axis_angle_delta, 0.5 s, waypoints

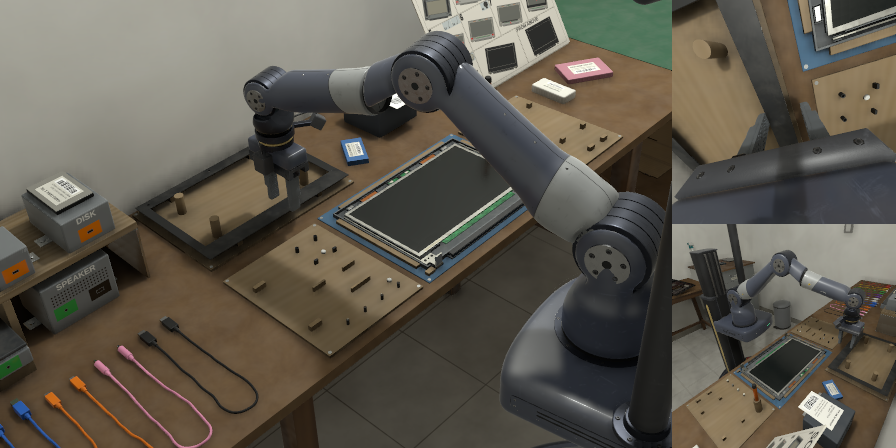R 686 29 853, 0 0 -100, -99 15 0, 48. Camera -264 1010 1816, 51 -61 -60, -80 -60 -7

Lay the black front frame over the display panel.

position: 1.5 0.8 -0.6; rotation: 0.31 -0.95 0.04 0.4
